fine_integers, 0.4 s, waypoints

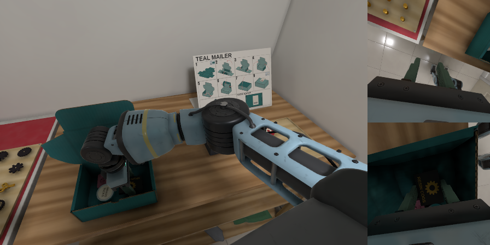R 502 10 833, -3 -16 -99, -99 14 0, 54. L 419 322 935, 15 0 -99, 0 -100 0, 41. Base. Head -24 42. Camera 170 -34 1362, 68 -30 -67, -41 -91 0
50248,1040,83330,19744,-22789,1545,5386,41929,32164,93495,-31301,-56,-2377,4090,0,0,0,-4204,7320

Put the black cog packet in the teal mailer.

50182,1022,81677,19681,-22842,1529,6926,41907,32148,93453,-31305,-51,-2366,4090,-2,2,0,-4185,7322
